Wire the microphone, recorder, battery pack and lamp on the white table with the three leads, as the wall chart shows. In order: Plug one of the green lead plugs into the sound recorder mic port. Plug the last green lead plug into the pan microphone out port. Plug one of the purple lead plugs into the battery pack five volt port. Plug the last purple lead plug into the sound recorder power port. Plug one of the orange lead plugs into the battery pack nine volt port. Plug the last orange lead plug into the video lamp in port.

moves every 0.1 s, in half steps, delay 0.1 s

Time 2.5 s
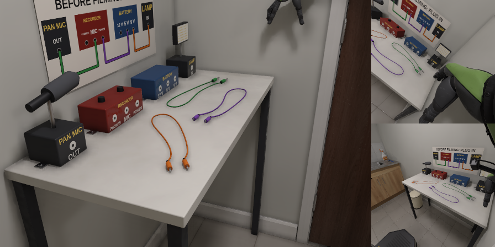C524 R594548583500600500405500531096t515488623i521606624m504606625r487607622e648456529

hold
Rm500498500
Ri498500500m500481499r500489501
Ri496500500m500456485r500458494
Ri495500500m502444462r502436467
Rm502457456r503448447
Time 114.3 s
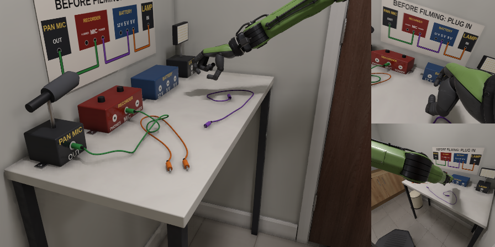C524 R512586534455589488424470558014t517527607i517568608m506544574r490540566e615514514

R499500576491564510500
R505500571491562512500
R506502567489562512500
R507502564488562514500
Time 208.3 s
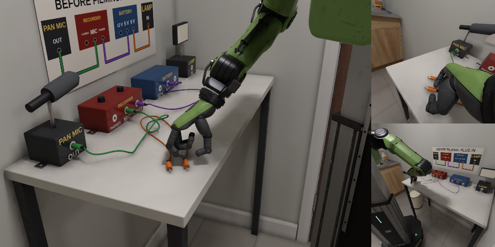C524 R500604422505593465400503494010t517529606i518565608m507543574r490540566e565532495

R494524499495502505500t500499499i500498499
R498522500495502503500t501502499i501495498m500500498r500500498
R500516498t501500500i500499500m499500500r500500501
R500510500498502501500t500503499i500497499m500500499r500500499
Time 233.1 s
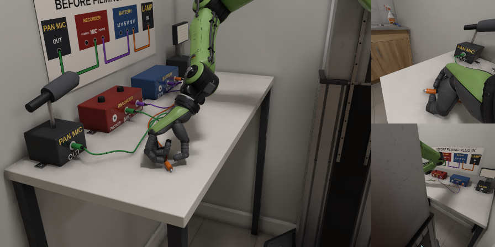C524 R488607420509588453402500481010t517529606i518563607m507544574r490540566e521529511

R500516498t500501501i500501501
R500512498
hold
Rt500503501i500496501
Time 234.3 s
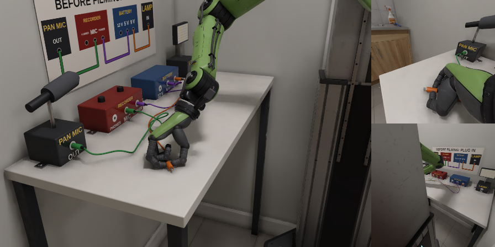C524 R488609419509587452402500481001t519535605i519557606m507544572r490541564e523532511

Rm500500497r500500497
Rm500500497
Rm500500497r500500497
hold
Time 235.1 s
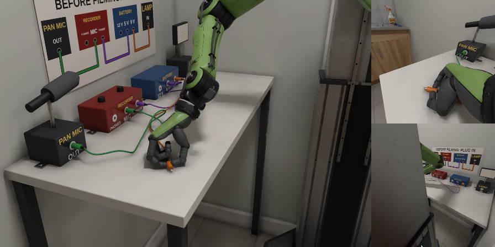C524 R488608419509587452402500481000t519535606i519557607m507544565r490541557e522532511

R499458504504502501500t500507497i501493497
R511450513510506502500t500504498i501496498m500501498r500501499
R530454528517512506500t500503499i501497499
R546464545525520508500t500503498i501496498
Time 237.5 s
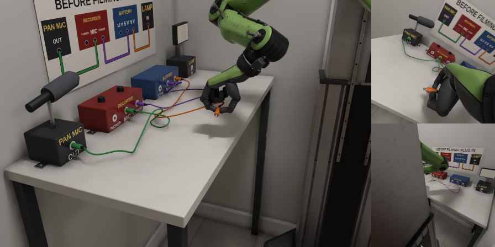C524 R520590458490599496410493543001t518534606i519557608m507545564r490543556e531533520

B502500486
B504500478
B505500471
B506500464
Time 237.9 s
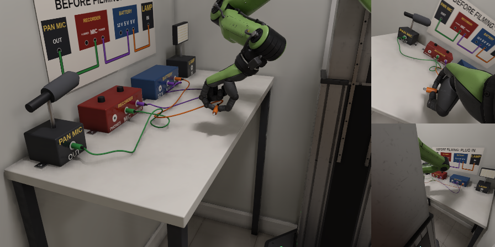C524 R519590462490599496412493547001t518534606i519557608m507545564r490543556e533533523

B507500457
B509500451
B510500445
R500500500 B511499438
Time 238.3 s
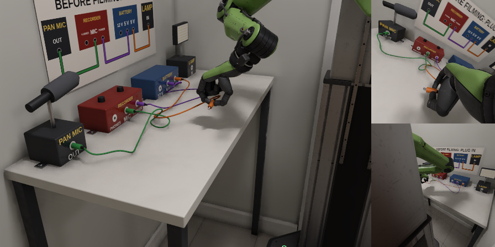C524 R517590474490599497419493559001t518534606i519557608m507545564r490543556e538533531

B511499433
R501500502500502500500 B512499429
B513499426
B514499422
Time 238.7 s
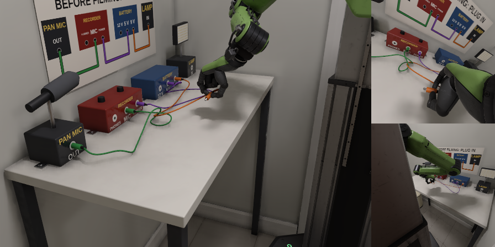C524 R518590494489599500435493576001t518534606i519557608m507545564r490543556e553533546

B514499419
B514499416
B514499415
B514499414
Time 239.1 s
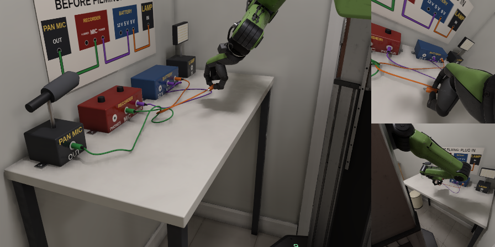C524 R523590515490599502456493590001t518534606i519557608m507545564r490543556e571533557

B515499415
R500500500 B515499415
B514499416
B514499419
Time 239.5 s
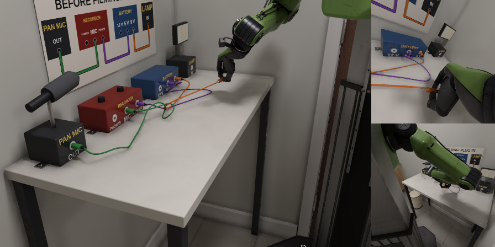C524 R532590532491599505477493597001t518534606i519557608m507545564r490543556e585533562

B514499421
B513499425
B512499429
B511499433
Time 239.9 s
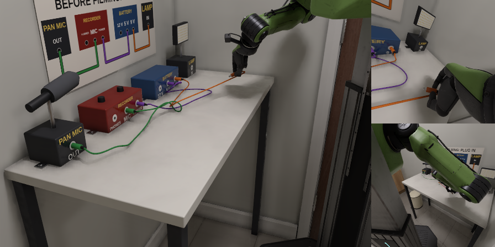C524 R546590547492599507500493600001t518534606i519557608m507545564r490543556e605533564

B510499439
B509499445
B509499451
B508499457
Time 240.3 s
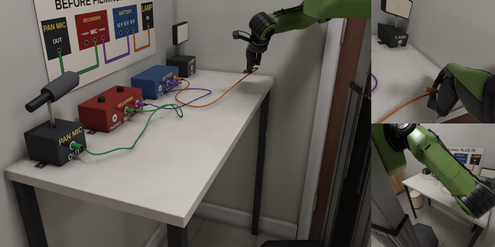C524 R560590557493599508519493598001t518534606i519557608m507545564r490543556e623533562

R498500500t501505498 B506499464
B505499471
B504499478
B502499486
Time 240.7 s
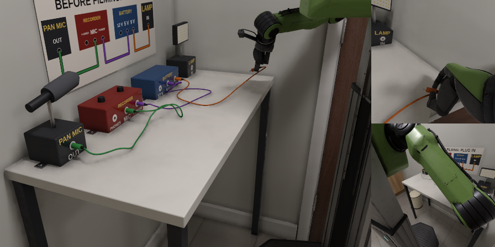C524 R567590561494599509528493596001t518534606i519557608m507545564r490543556e630534560

R496498499500498500500 B501499494
R498498500
hold
hold
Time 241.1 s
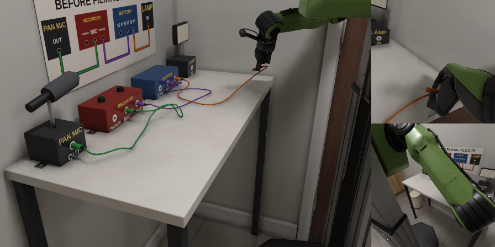C524 R567590562494599509528493596001t518534606i519557608m507545564r490543556e631533560

B500500500
R498500500
R484502514503502503500
R465506532506504508500
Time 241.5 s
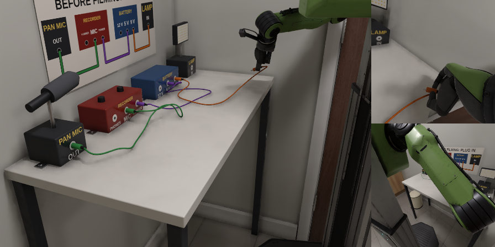C524 R566590563493599509529493596001t518534606i519557608m507545564r490543556e630534560

R441512553510506511500
R424516572511508515500
R416518580510510517500
R415516584508510518500t501506497
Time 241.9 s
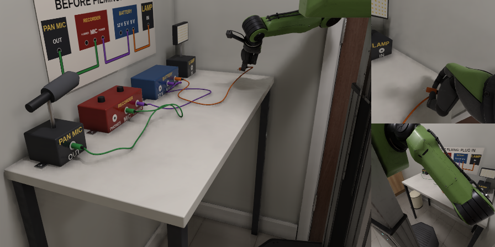C524 R551593577485597516535490593001t518534606i519557608m507545564r490543556e621539562

R415516584505512522500t502507496i501494497
R415516582504514524500t501508496m500500499
R415516582502514523500t501509495i501493496r500501500
R415516582500514523500t500510495i501492495
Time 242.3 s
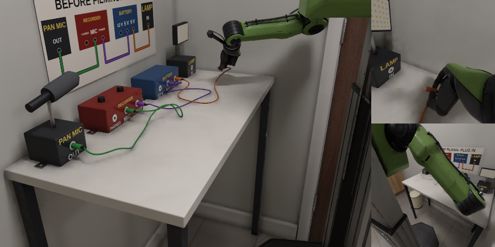C524 R532597594472594521545494589001t519535606i519557607m507545563r490543556e608545561

R433512568499512520500
R455506548500508516500i502492496
R478502523
R494500509
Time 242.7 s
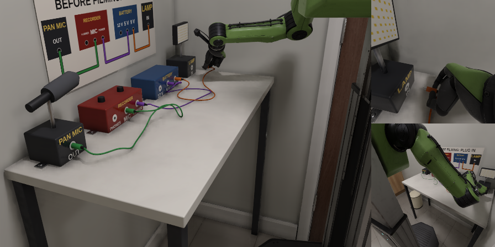C524 R521599605463590522551500586001t519535606i519557607m507545563r490544556e599548560

Rt500507497i500494497
Rt500504498i499496498
hold
Rm500500501
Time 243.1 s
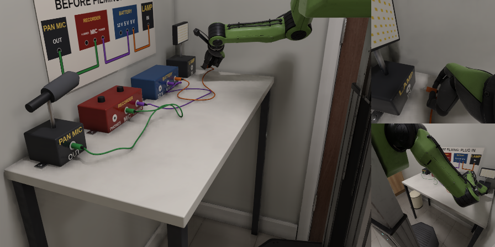C524 R521599605463590522551500586001t519535606i518557608m507545563r490544556e599548561

Rr500499500
hold
hold
hold
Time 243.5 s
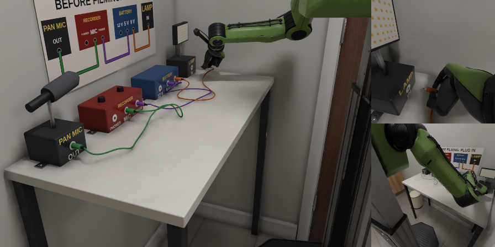C524 R521599605463590522551500586001t519535606i518557608m507545563r490543556e599548561

hold
R500498500
hold
hold
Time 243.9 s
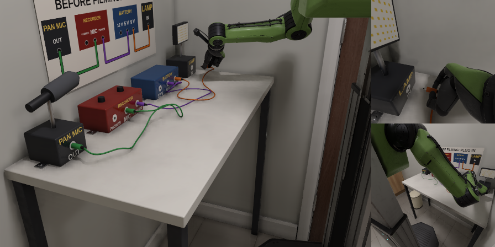C524 R521599606463590523551500586001t519535606i518557608m507545563r490543556e599548561

hold
R487504503499498504500
R473510508497496505500
R466510510497496505500
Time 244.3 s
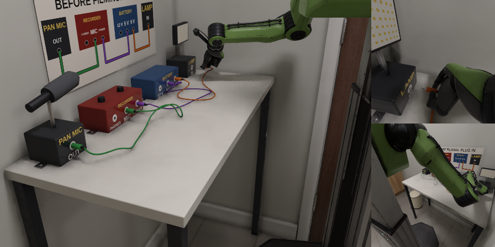C524 R519599606461590522550501587001t519535606i518557608m507545563r490543556e598548561

R466508510497496505500
R473506508
R482502508
R488498505500500502500
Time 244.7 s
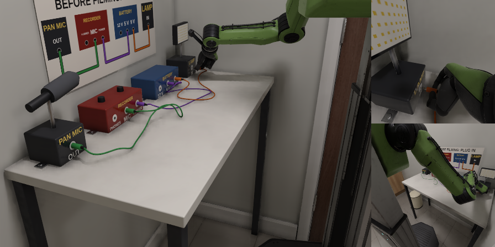C524 R512601608458589519548504588001t519535606i518557608m507545564r490543556e592550559

R493498504
R496498501
hold
R498500500
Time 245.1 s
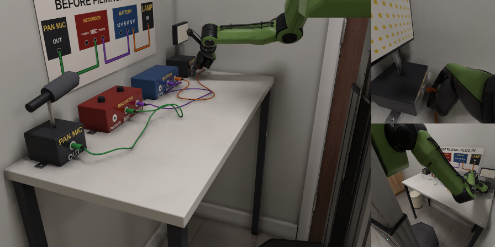C524 R511601609458589518548505588001t519535606i518557608m507545563r490543556e591550559

hold
hold
hold
hold
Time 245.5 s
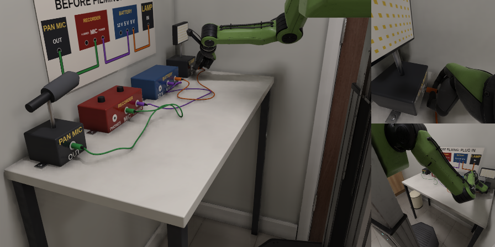C524 R511601609458589518548505588001t519535606i518557608m507545564r490543556e591550559

R496500501t501507497i501493497r500500501
R494500500498502500500t501511495i502490495
R491500502t501512494i502489494
R491500502498502500500t502515492i503487492
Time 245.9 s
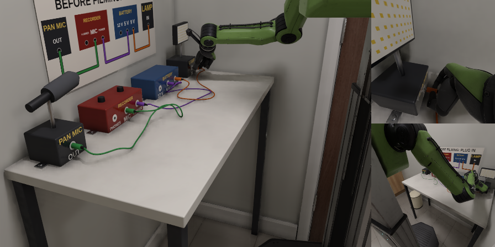C524 R511601609458589518549505587001t518535606i519557608m507545563r490543557e590551558

R491500504498502500500t502517491i503485490m500500499r500500499
R489498503t503519489i504483488
R489498503500502502500t503521488i504481487
R489498503500502502500t504522486i505479485
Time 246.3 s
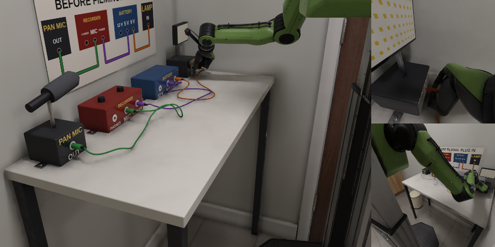C524 R510601609458589518550506586000t517536606i519557608m507545563r490543556e589551558

R489496503498502500500r500501500
R487496503
R487500503i505479484
R486502505500500502500
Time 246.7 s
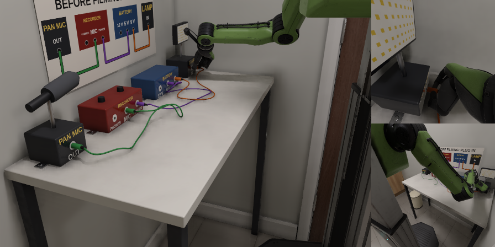C524 R510601609459589518551507586000t517536606i518557608m507545563r490543556e587551558

R486502507
R487500509500502502500
R485496511
R485494509
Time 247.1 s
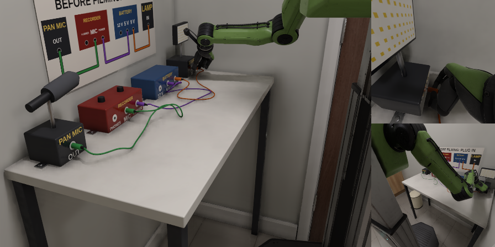C524 R509601609458589518552507585000t516536606i518557608m507545563r490544556e587551558

R484494504
R485494502
R485496502498502501500
R483498504
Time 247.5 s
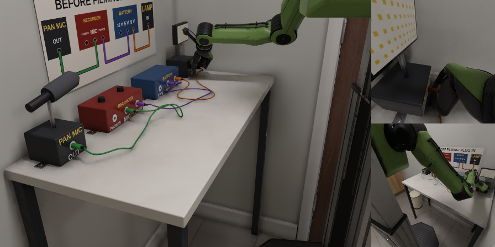C524 R509601609458589518553508584000t516536606i518557608m507545563r490544556e585551557

hold
hold
hold
hold
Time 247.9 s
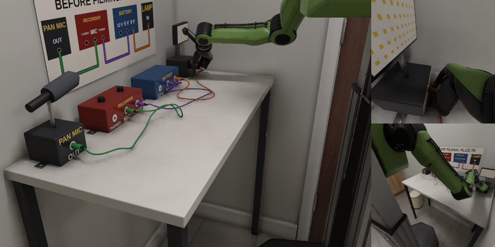C524 R508601609458589518553508584000t516537606i518557608m507545563r490544556e585551557

hold
R495496503504492501500
R503496503506488500500
R506498501506488500500
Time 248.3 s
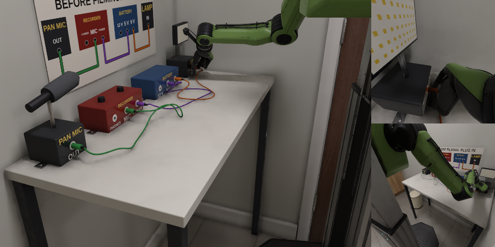C524 R509601609457589518549506587000t517536606i518557608m507545563r490544556e588551558

R506498500504490499500
R504498499502494499500t504522485i505479485
R504498499
hold
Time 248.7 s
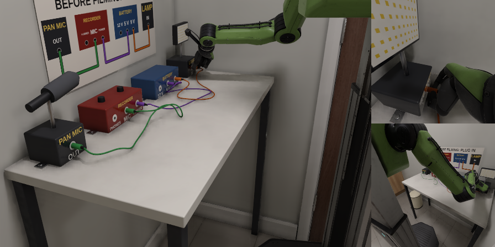C524 R509601609457589517545504589000t518536606i518557608m507545563r490544556e590550559

hold
hold
hold
hold
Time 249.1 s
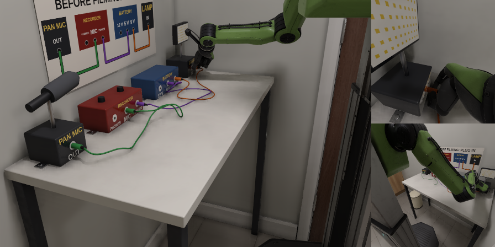C524 R509601610457589517545504589000t518536607i518556608m507545563r490544556e590550559

Rt501512493i502489493
R502500499500500500500t500500499i500499500
Rt500498500i500501500
R502500499t500497500i500503500
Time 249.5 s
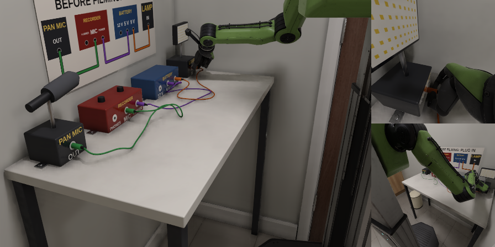C524 R509601610457589517545504589002t518534607i518557609m507545563r490544556e590550559

Rt500497500i500504500
Rt500493500i499508499m500499503r500499502
Rt500495500i499506499m500499506r500499505
Rt500498500r500499505
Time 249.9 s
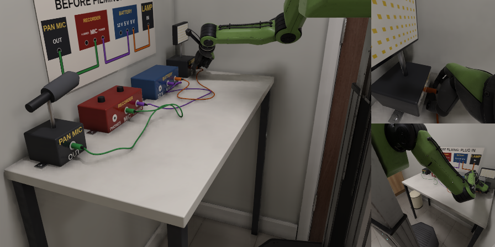C524 R510601610457589517545504589011t518528607i518564608m507544565r490543558e590550559

Rm499500506r500499505
Rm499500506r500499505
R502494499r500498504
R507482498502500499500r500499503
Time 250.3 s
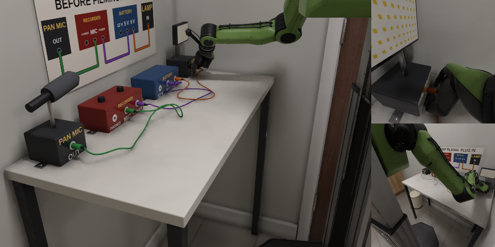C524 R510601609457589517545504589011t518529607i517565608m506544572r490541564e590550559

R516468494505500495500t500498500i500502500
R528456488509502496500m500500501
R544450482512500493500t499492500i499508500
R558446475514498487500t499491500i499508500
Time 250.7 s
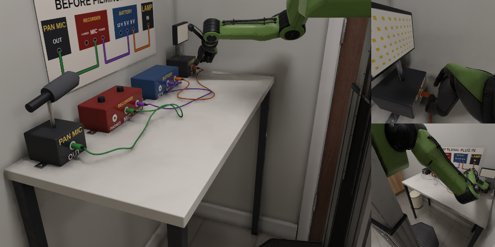C524 R516592607460589523545497589015t518526607i517568608m506544574r490541566e597546563

R568444470515498481500
R572442467517496475500
R573442465518494471500t499499500
R575442465517494467500
